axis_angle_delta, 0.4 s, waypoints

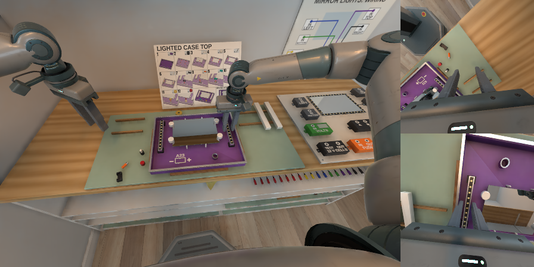R 575 -208 42, 0 0 -100, 5 100 0, 26. L 553 284 172, 0 0 -100, 56 83 0, 50. Base. Camera 132 -11 575, 62 -10 -77, -15 -99 0

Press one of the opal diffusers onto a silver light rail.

right position: 1.5 -4.4 4.2; rotation: -0.14 0.86 0.50 0.2; gripper: 3.8
left position: -0.1 0.0 0.0; rotation: 0.50 -0.76 0.41 0.3
base: 0.0 0.0 0.0
